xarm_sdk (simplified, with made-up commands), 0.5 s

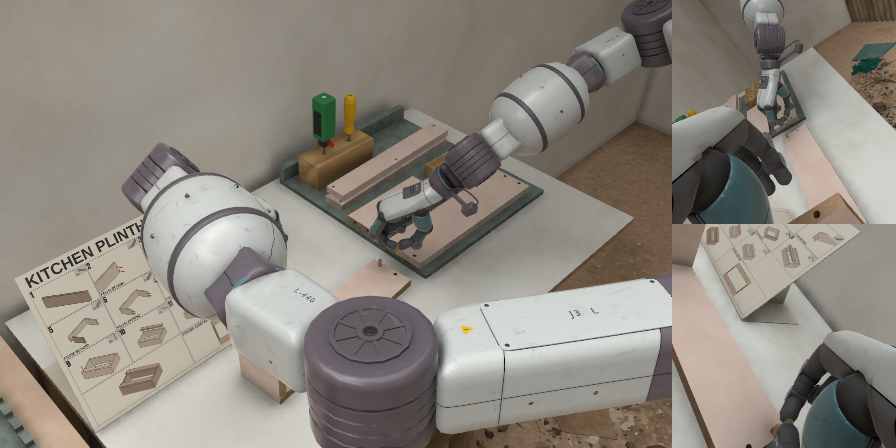R 675 -131 84, 7 0 -100, 90 44 6, 0, tips 24 46 132, 28 69 134, 9 55 79. L 742 252 294, 1 -1 -100, 16 99 -1, 50, tips 21 -23 153, 30 -93 154, 6 -93 154. Base. Camera 189 902 1078, 40 -66 -63, -85 -52 0
right.set_servo_cartesian([675.1, -131.3, 83.8, 176.4, 1.7, 115.8])
right.set_gripper_position(0)
right.move_thumb(24.3, 45.7, 132.4)
right.move_index(27.9, 68.6, 134.3)
right.move_middle(8.7, 55.2, 79.0)
left.set_servo_cartesian([742.2, 252.2, 293.9, -179.5, 0.5, 170.6])
left.set_gripper_position(355)
left.move_thumb(20.9, -22.7, 152.6)
left.move_index(30.2, -93.0, 154.3)
left.move_middle(6.3, -92.6, 154.0)
base.move(0.0, 0.0, 0.0)

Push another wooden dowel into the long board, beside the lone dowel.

right.set_servo_cartesian([673.0, -125.6, 51.8, 175.9, 1.8, 115.5])
right.move_thumb(25.3, 50.8, 130.3)
right.move_index(28.5, 64.3, 132.0)
right.move_middle(8.7, 54.4, 79.4)
left.set_servo_cartesian([742.1, 251.5, 293.8, -179.5, 0.4, 170.6])
left.move_thumb(21.0, -23.1, 152.6)
left.move_index(30.2, -92.3, 154.2)
left.move_middle(6.3, -92.0, 154.0)
base.move(-0.2, 0.1, 0.0)
